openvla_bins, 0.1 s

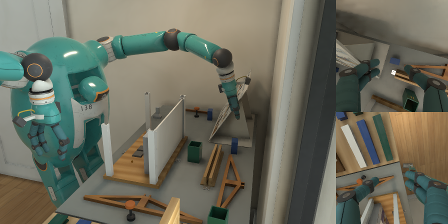R -319 110 785, 2 94 35, -87 -16 46, 57, tips 0 -37 145, 12 37 146, -12 37 146. L 277 -3 1159, 32 84 44, -6 48 -87, 53, tips 0 36 145, 12 -35 147, -12 -34 146. Base. Camera 584, -1 -94 -35

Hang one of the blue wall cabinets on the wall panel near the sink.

128 128 128 128 128 128 116 128 128 128 128 128 128 128 128 128 128 146 135 127 128 127 108 128 128 128 128 128 128 128 128 128 128 128 128
